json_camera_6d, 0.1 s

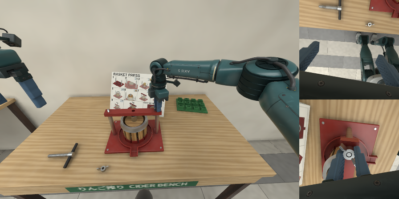R 40 42 552, 1 83 56, 37 52 -77, 20. L -340 4 282, 1 83 55, 99 5 -9, 110. Base. Head -2 34. Camera 552, 0 -83 -56
{"right": {"position": [0.040, 0.042, 0.552], "rotation": [0.928, -0.214, 0.305, 0.373, 0.520, -0.769], "gripper": 0.020}, "left": {"position": [-0.340, 0.004, 0.282], "rotation": [0.106, -0.551, 0.828, 0.994, 0.051, -0.093], "gripper": 0.110}, "base": [0.000, 0.000, 0.000], "head": [-0.042, 0.594]}

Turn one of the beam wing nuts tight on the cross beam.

{"right": {"position": [0.041, 0.042, 0.550], "rotation": [0.971, -0.137, 0.197, 0.240, 0.537, -0.809], "gripper": 0.007}, "left": {"position": [-0.340, 0.004, 0.281], "rotation": [0.106, -0.552, 0.827, 0.994, 0.051, -0.093], "gripper": 0.110}, "base": [0.000, 0.000, 0.000], "head": [-0.043, 0.594]}
